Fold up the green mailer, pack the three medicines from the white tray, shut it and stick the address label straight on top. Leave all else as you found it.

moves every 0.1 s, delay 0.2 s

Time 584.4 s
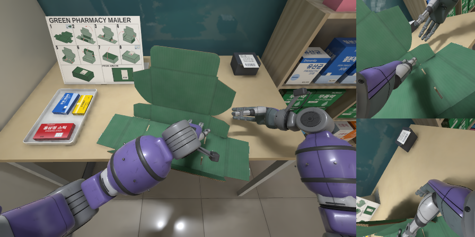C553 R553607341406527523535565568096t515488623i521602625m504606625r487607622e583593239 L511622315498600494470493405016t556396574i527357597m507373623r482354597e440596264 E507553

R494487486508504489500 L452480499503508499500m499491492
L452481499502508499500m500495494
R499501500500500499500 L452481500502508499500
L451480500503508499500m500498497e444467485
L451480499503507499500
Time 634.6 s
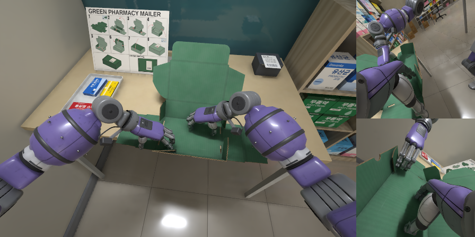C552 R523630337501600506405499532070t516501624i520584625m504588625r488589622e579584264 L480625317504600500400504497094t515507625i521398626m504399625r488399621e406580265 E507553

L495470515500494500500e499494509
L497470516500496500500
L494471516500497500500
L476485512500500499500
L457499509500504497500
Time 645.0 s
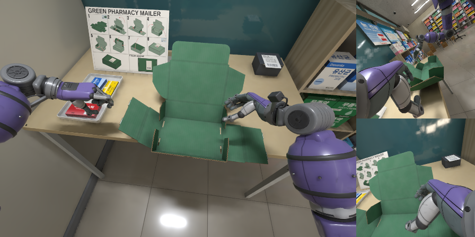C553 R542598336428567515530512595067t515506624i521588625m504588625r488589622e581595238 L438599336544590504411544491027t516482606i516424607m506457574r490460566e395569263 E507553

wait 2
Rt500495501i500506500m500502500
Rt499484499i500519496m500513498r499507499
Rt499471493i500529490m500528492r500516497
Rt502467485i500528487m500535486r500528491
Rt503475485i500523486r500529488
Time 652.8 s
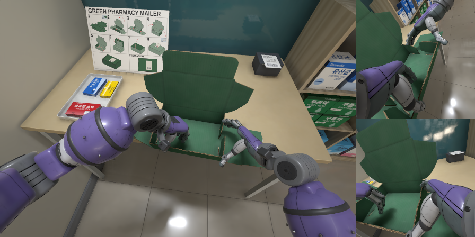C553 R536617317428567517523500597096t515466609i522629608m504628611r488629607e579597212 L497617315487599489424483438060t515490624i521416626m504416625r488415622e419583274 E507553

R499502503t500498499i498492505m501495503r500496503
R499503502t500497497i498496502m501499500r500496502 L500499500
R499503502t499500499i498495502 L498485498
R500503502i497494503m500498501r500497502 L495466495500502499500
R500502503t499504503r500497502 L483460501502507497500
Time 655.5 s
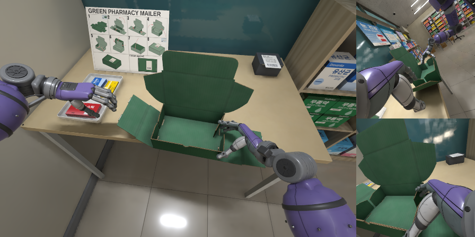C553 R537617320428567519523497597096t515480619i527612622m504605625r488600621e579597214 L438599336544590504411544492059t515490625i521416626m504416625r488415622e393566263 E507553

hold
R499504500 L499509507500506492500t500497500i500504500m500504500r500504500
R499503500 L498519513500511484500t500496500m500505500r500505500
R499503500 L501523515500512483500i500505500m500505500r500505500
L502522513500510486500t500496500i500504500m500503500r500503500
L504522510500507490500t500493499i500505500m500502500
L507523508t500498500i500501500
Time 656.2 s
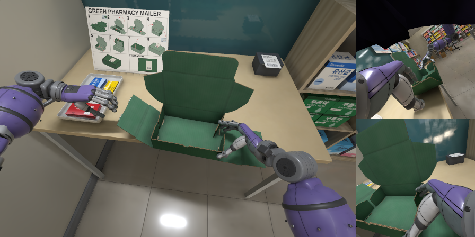C553 R537616320428567519523497597096t515480619i527612622m504605625r488600621e579597214 L438603339556583499417556500053t515487625i521419626m504420625r488419622e403569274 E507553

L507520505499502499500
L504512502
L501503501500500501500
hold
Ri495494502
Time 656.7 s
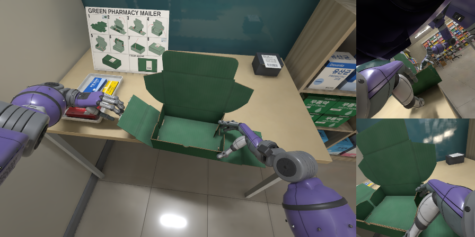C553 R537616320428567519523498597096t515480619i526611622m504605625r488600621e579597214 L441613343566575494426566507047t515484625i521422626m504422625r488421622e419562293 E507553

hold
hold
L507503497
L514505493
L515504490
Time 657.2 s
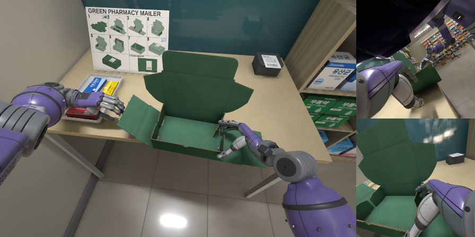C553 R537616320428567519523498597096t515480619i526612622m504605625r488600621e579597214 L441614343565575494425566507047t515484625i521422626m504422625r488421622e419563293 E507553

L509501495
hold
hold
hold
hold
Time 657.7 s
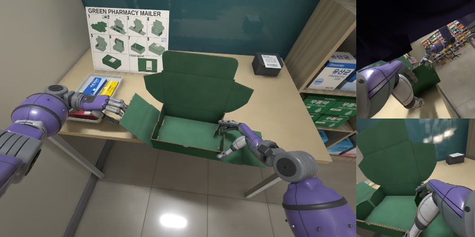C553 R537616320428567519523498597096t515480619i526612622m504605625r488600621e579597214 L445615340565576494425565507047t515484625i521422626m504423625r488421622e414572283 E507553

L514499500
L528497500
L535496499
L534495499
L534495499e503508493
L534496500500501499500e505506497
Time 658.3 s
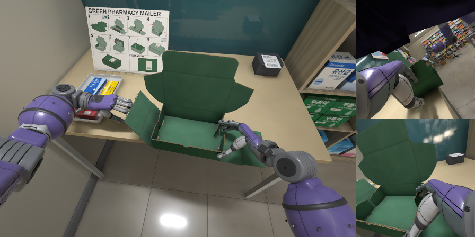C553 R537616320428567519523498597096t515480619i526612622m504605625r488600621e579597214 L454614340565576494425565507047t515484625i521422626m504423625r488421622e414575279 E507553

L533496504501501497500m500499500e512505504
L534498507502502495500t500501500i500499500m500497500r500499500
L533499506502502495500
L533502502502502497500i500497500
L529505499503501504500i501494501
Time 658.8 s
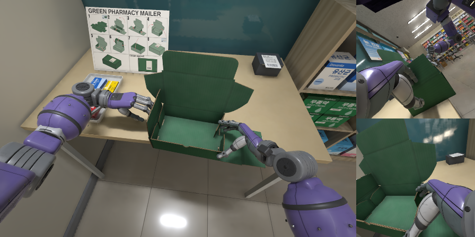C553 R537616320428567519523498597096t515480619i526612622m504605625r488600621e579597214 L472612341568573494427568509046t515484625i521424625m504422625r488421622e419579280 E507553

L525508498504499511500t500499500m500500501r500501500
Rt500500499i497499500m501507497r500509498 L516511497506497514500i501493501m500501500
Ri499507495m500510495r500515495 L508511497509495512500i500499500m500502500
Ri500508496 L503511497511494511500i500502500
Rt500499500 L503511498510495510500
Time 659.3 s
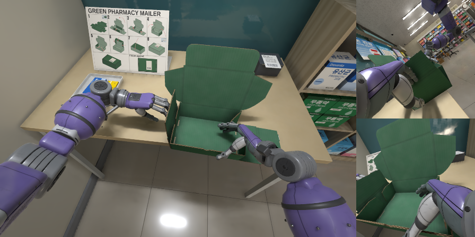C553 R537618319428567517523500597096t515480619i521606624m504606625r488602621e579597214 L485614341561580498421560513049t515484625i521420626m504421625r488421622e423582278 E507553

Ri500502499 L501507499506497507500
hold
hold
hold
hold
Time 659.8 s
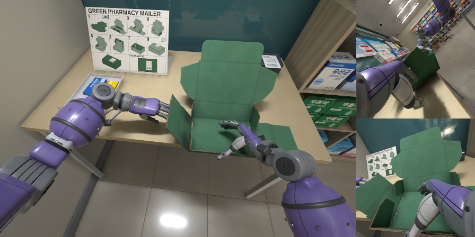C553 R537617319428567517523500597096t515479618i521614619m504614620r488615617e579597214 L485618341548587513413546514047t515484625i521422626m504423625r488421622e419583273 E507553

hold
L500500499
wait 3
R503482500 L481500502
R505464500 L463498504
R506454500e508497510 L462485504e479487499
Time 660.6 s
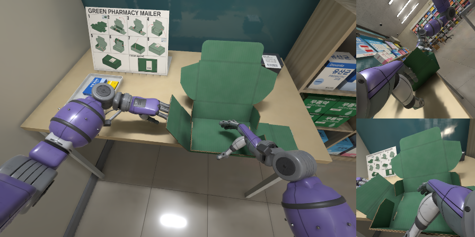C553 R537617319428567517523500597096t515479618i521614619m504614620r488615617e579597214 L485618341548587513413547514047t515484625i521422626m504423625r488421622e418583273 E507553

R505457499 L473470502
R504472499 L481458502
L485459502
L490474501
L496490500
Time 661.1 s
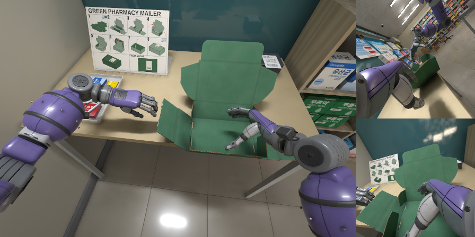C553 R540599319428567517523500597096t515479618i521614619m504614620r488615617e583595219 L470608342548587513413547514047t515484625i521422626m504423625r488421622e409577272 E507553

hold
hold
R500500500
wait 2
Rt500502501i500498502m500499501r500500501
Rt500505503i500495503m500496502r500498502
Rt500508504i500492504m500494504r500494503
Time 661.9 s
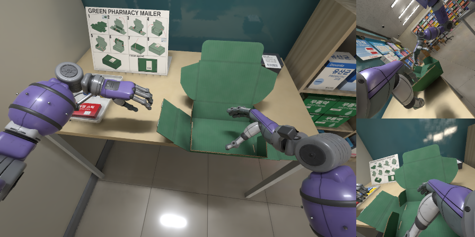C553 R540599319428567517523500597096t515479618i521614619m504614620r488615617e583595219 L468601342548587513413547514047t515484625i521422626m504423625r488421622e407575273 E507553

Rt500507504i500494503m500493504r500493504
Rr500494503
hold
hold
hold
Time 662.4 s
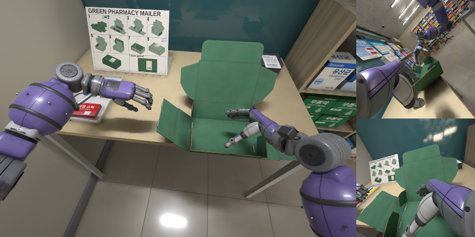C553 R540599319428567517523500597096t515487623i521607624m504607625r488608621e583595219 L468601342548587513413547514047t515484625i521422626m504423625r488421622e407575273 E507553

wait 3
R495499505504489494500t500507501i500493501m500497500r500497500 L472498495495494501500
R490499510507478487500t500513501i500487501m500492500r500491500 L443496489490489502500
R488499512509473483500t500515501i500485501m500488500r499488500 L426495485487486502500
R488500511509473483500t500506500i500494500m500488500r499488500 L432496486488487502500e468478476
R488499511510473483500t499505500i500495500m500495500r500495500 L458497492492492502500
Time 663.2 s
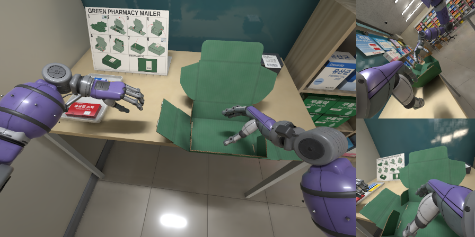C553 R538599321432572510508494600090t515495624i521598625m504602625r488603622e587593224 L457600340546588511411546505047t515484625i521422626m504423625r488421622e401573268 E507553

R488499511510473483500t500510500i500494500r500495500 L485499497
R488500511509472483500t500503500i500498500m500498500r500498500
R488500511509473484500t500505500i500497500m500497500r500497500
R487499510509473484500t500497500i500501500m500496500
R486499510509473483500i500501500
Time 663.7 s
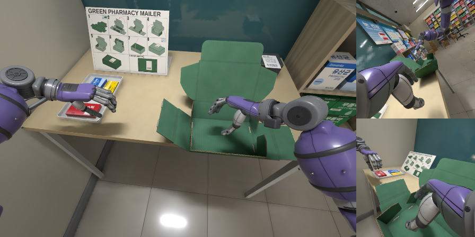C553 R532600326456590496457483589066t515509624i521587625m504592625r487590622e594585243 L438599336543590506411544488047t515484625i521422626m504423625r488421622e393567261 E507553

R487500510510473483500
R487500509510473484500
R487500508509472483500
R488500508508475484500
R492500505506484490500
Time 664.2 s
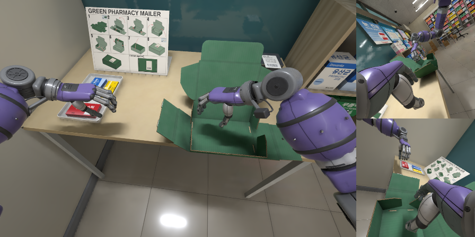C553 R528600331484599497420489559067t515506624i521588625m504588625r487589622e590578261 L438599336543590506411544489047t515484625i521422626m504423625r488421622e393567261 E507553

R497500502
hold
R500500500500500500500
hold
B500496500
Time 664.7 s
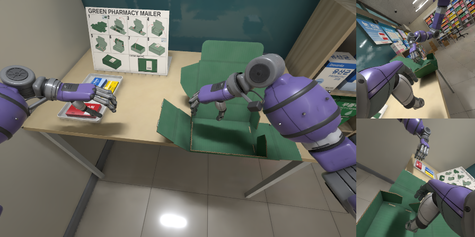C553 R524600334502600505405500532067t515506624i521588625m504588625r487589622e587574269 L438599336543590506411544489047t515484625i521422626m504423625r488421622e393567262 E507553

B500490501
L501499500 B501483501
B501476502
B501471502
B502467503
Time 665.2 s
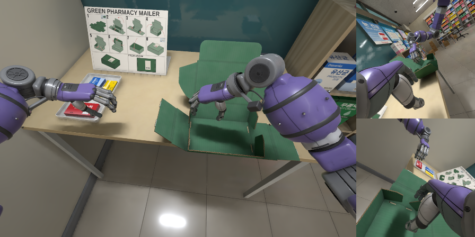C553 R524600334502600505405500532067t515506624i521588625m504588625r487589622e587574269 L438599336543590506411544489047t515484625i521422626m504423625r488421622e393567262 E507553

B502466503
B502465503
B501466502
R500500500 B501469502
B501474502
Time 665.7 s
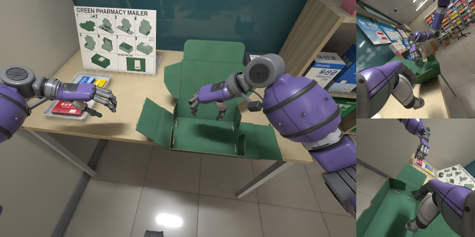C553 R524600333502600505405500532067t515506624i521588625m504588625r487589622e589574269 L438599336543590506411544489047t515484625i521422626m504423625r488421622e395567261 E507553

B501480502
B501486501
hold
hold
hold
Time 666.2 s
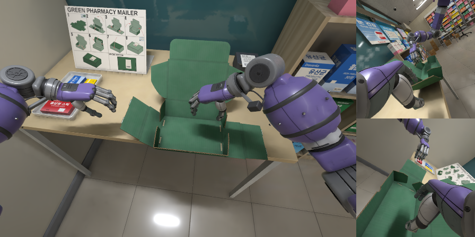C553 R524600334502600505405500532067t515506624i521588625m504588625r487589622e587574269 L438599336543590506411544489047t515484625i521422626m504423625r488421622e392567262 E507553

hold
hold
hold
hold
hold
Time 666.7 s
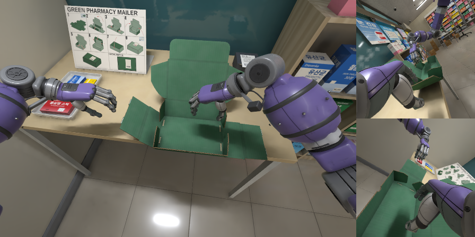C553 R524600334502600505405500532067t515506624i521588625m504588625r487589622e587574269 L438599336543590506411544489047t515484625i521422626m504423625r488421622e393567262 E507553

E497501
E484503
E471506
E469506
hold
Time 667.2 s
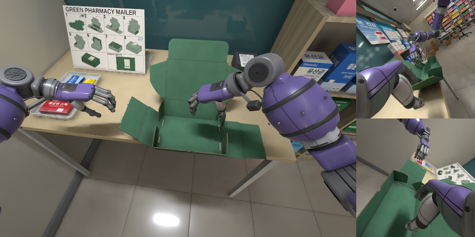C553 R523600334502600505405500531067t515506624i521588625m504588625r487589622e586574270 L437599335543590506411544487047t515484625i521422626m504423625r488421622e392567260 E506553

hold
hold
hold
hold
hold
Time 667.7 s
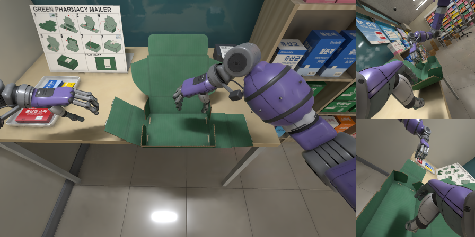C554 R512600336501600505402500520067t515506624i521588625m504588625r487589622e582574280 L426599328542590511413544478047t515484625i521422626m504423625r488421622e390566249 E500554

hold
R500510500 L499509508501505491500
R500521501 L499518515503509483500
R500536505 L502524517504509481500
R500545510 L505525513503508485500
R500550511 L508528506501505492500
R500549510 L509529502
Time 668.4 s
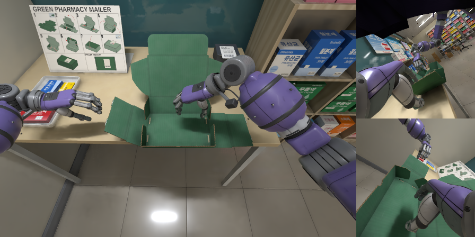C554 R512610337501600505402500520067t515506624i521588625m504588625r487589622e581576278 L427606333562578509423562488047t515484625i521422626m504423625r488421622e398571260 E500554

R500536506 L505520500
R500523502
R500516500
R500514500 L502500500
R501514499 L512499501
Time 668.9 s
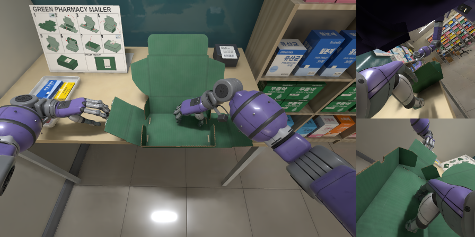C554 R512629341501600505402500520067t515506624i521588625m504588625r487589622e576581276 L430615334565575507425566491047t515484625i521422626m504423625r488421622e406572270 E500554

Ri500502500 L524497502
Ri500503500 L531496502
L531496502
Rt499502500i499504500 L532497502
Ri499504501 L531497502e502508491
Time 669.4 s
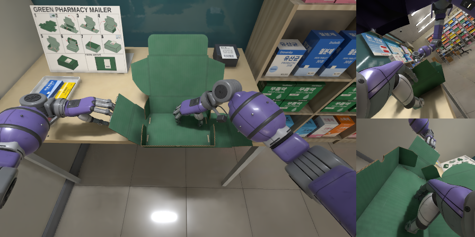C554 R511629342500600505402499520068t515504624i521586625m504588625r487589622e575581276 L439614334565576507425565491047t515484625i521422626m504423625r488421622e407576266 E500554

Rt499503501i499505501 L531497502501500499500
L531497503
Ri500506500 L531497507501501497500m500499500
Rt500503500i500506500 L530498509502502496500t500501500i500499500m500498500r500499500
L530499509503502495500m500497500
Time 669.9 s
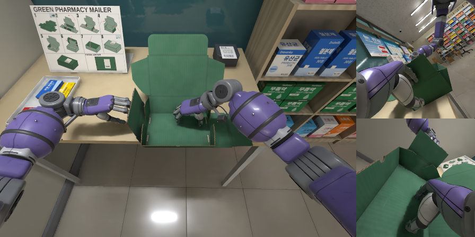C554 R511629342500600505402499520067t515505625i521586626m504588625r487589622e575581276 L455612335566575508425566492046t515484625i521422626m504423625r488421622e409580262 E500554

Ri500507500 L529501506503502497500m500498500
R501514499 L525503505502501502500i499497500
L518505504501499508500m500501500
Rt499503500i499508499 L513506503502498511500i499494500
L510507502503497512500i499494500
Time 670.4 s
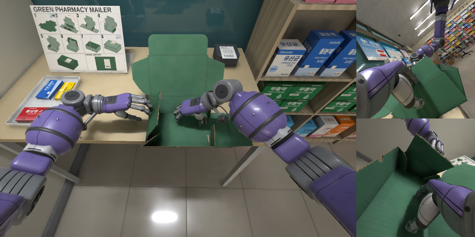C554 R511629342500600505402499520067t515505624i521586626m504588625r487589622e575581276 L468612338569572509428569497047t515485625i521426625m504420625r488421622e416583265 E500554

L508508502503497512500i500493500
Rt500504501i500508500 L506509501503497511500e491498493
Ri500509500 L503507501503498508500
Li500498501
Ri500509499 Li500500501
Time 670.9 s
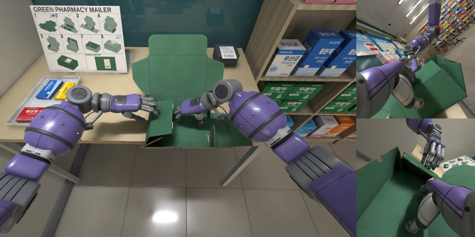C554 R511629342500600505402499520067t515505624i521587625m504588625r487589622e575581276 L473614338554583515416555497049t515485625i521419625m504421625r488421622e414583263 E500554

hold
Li500502500
Rt500503500i500501500 Li500503500
Rt500508500i500494501m500499500 L500504501499499501500i500504500m500501501
Rt500513500i500490501m500497500 Li500505500
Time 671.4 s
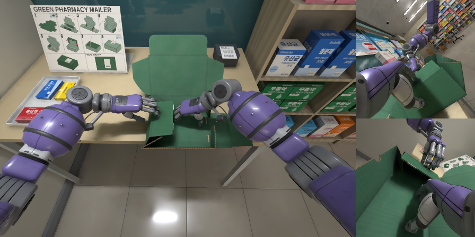C554 R511629342502600505402500520072t515504625i521594625m504587625r487589622e575581277 L473614338551584517415552497051t515485625i521417626m504421625r488421622e413583262 E500554

Rt500516500i500489501 Li500505500m500502501
Rt500515500 Li500505499
Rt500513500i500490501 Li500506499m500502500
Rt500512500i500491501 L498504502500500498500
Rt500510500m500500501 L497504502500500493500
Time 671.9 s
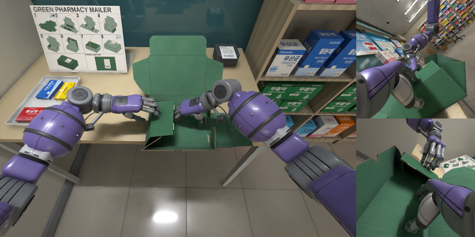C554 R511629342501600506402500520070t515504624i521594625m504585625r487589622e575581277 L473614338551584517415552496049t515485625i521420625m504421626r488421622e413583262 E500554

Rt500509500i500493500m500501500 L496504502500500490500i500505500
Rt500508500 L496504501500500489500m499502499
Rt500507500m500502500 L496504501500500488500
Rt500506501i500494501 L497504501500500488500m500499500
Rt500505501i500495501 L495503501500500489500
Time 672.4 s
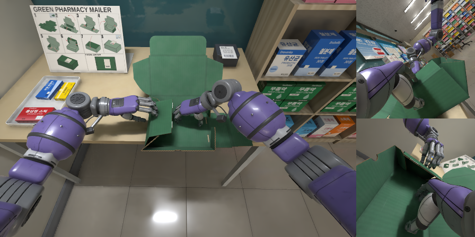C554 R511629342501600505402500521070t515504624i521593625m504585625r487589622e575581276 L473614338564575517424565497048t515485625i521421625m504423625r488421622e415585261 E500554

Rt500504501m500502501 L494503501500500489500
L492503501500500489500
Rt500507500i500494500 L492503501500500488500
Rt500509500i500493501 L494502501500500492500
Rm500501500
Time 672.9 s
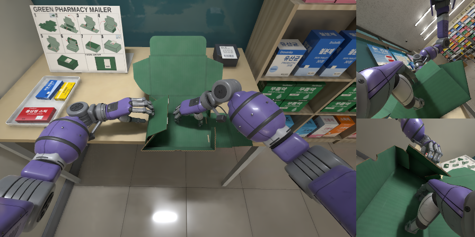C554 R511629342501600506402500520071t515503624i521592625m504586625r487589622e575581276 L471614338577561518438578497048t515485625i521423625m504422626r488421622e420587263 E500554

Rt500508501i500494501 L499501502500500500500
Rt500507500 Li501500500
Ri500494500
L500501501t500499500m500501500r500501500
L491497501497502506500
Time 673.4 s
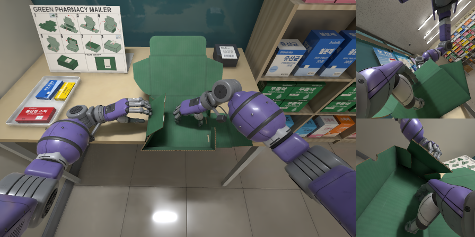C554 R511629342501600506402500520071t515504624i521592625m504586625r487589622e575581276 L469614338581555518444583498047t515485625i521424625m504422626r488421622e422587264 E500554

Rt500506501i500495501 L478491501493505513500
Rt500505501m500501501 L469489501492504516500
Rt500504501i500496501 L467492497493502515500i500499500
L467496493496499512500
Rt500506500i500496500 L466498490498497509500e473490482
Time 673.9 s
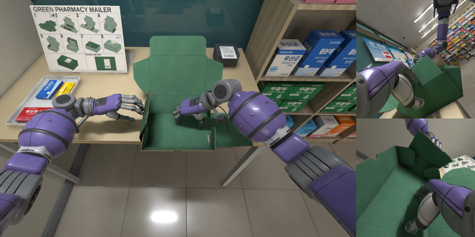C554 R511629342501600506402500520071t515503624i521592625m504586625r487589622e575581276 L460611337571570509431572494046t515484625i522424625m504423626r488421622e415583265 E500554

Rt500508500i500494500m500501500 L467501488498495507500i499499500e475491479
L467502488498494507500
Rt500507501i500495501 L476500492499496506500
Rt500506501 L489501497
R503513498499499500500t500505501
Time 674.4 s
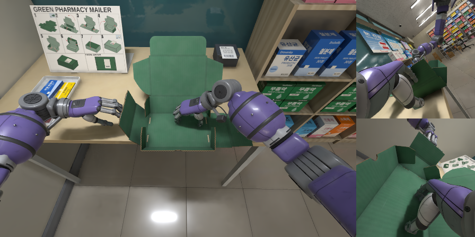C554 R511629342501600506402500520071t515503624i521592625m504586625r487589622e575581276 L442611331559580511421560486046t515484625i521423625m504423626r488421622e403578256 E500554

hold
Rt500507500i500494500
Rt500510500i500493500m500499500
hold
Rt500508501
Rt500507501i500495501m500500501 L501501503
Rt499505501i500496501
hold
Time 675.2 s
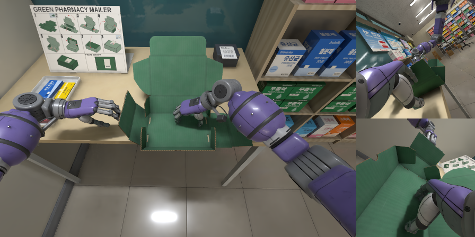C554 R511629342501600505402500520070t516504624i521592625m504587625r487589622e575581277 L441611331558581511420559485046t515484625i521423625m504423626r488421622e401577255 E500554

Rt500507500i500495500 L500501501
Rt500511500i500493500m500499500
R503505497t500513500i500492501 L498494501500499501500t500503500i500496500m500496500r500497500
R503480493t500511500i500494501 L494472500499498506500t500506500i500493500m500493500r500494500
R502452490t500505500i500496500 L495454497497496511500t500506500
R501431489t499492500i500502500m500502500 L506453492495492515500
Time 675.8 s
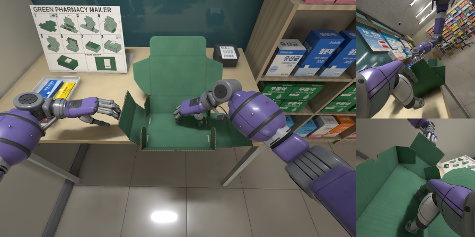C554 R511629342501600505402500520069t516504624i521590625m504587625r487589622e575581276 L441611331558581511420559485047t515484625i521422625m504422626r488421622e401577255 E500554

R503437489499503502500 L522463487493488518500
R504463495497506503500t500494500i500502500m500502500 L525479489495489515500
R503489500497505502500 L516492494
R500501501498502501500 L504501499499499501500
hold
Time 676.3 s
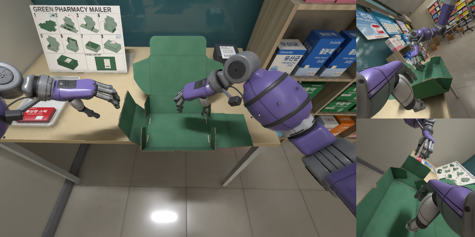C554 R513603337499600504403498524067t515506625i521588626m504587625r487589622e582576278 L445591327533594510411534469059t515490625i521416625m504416626r488416622e389565248 E500554

L500501500
hold
R501500500500501500500 L502500499500499501500
R504499502497507504500 L515496494497494507500
R508498504493515508500 L533493487494489513500
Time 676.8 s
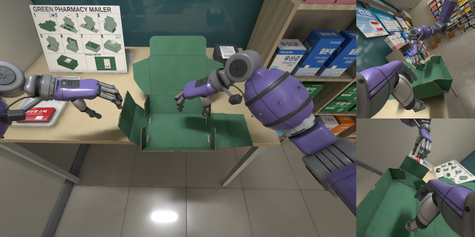C554 R513603337498600503403498526067t515506625i521588626m504588625r487589622e582576278 L446591327532594510411533468059t515490625i521416625m504416626r488416622e388565248 E500554

R512498506489523511500 L547494483492484517500
R514498507487527513500 L553499482492481518500
R514498508487530514500 L554510482492481514500
R513498507487529514500 L550521483494482509500
R513498507487529514500 L549529483494483506500
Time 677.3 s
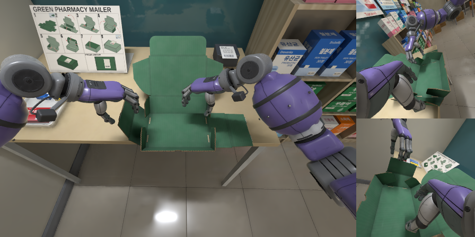C554 R516602338486599493413491549067t515506625i521588626m504588625r487589622e585578273 L459590321511599505414512450059t515490625i521416625m504416626r488416622e390563255 E500554

R514498506487529514500 L548530483494483506500
R514498506487529514500 L548530482494484506500
R514498506487530514500 L547529483495484506500
R514498505487529514500 L531519489497490504500
R513499505487530515500
